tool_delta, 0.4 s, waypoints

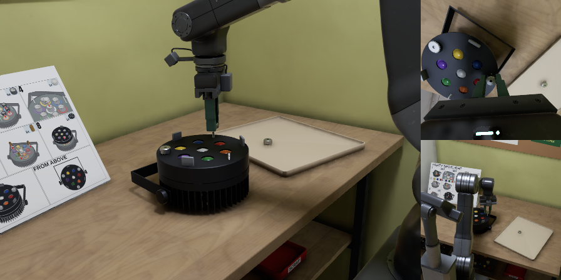R -6 278 874, 0 100 0, 20 0 98, 22. Base. Camera 414, -1 34 94, 100 4 0

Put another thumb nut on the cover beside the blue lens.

R500500515500500500478 B500500500
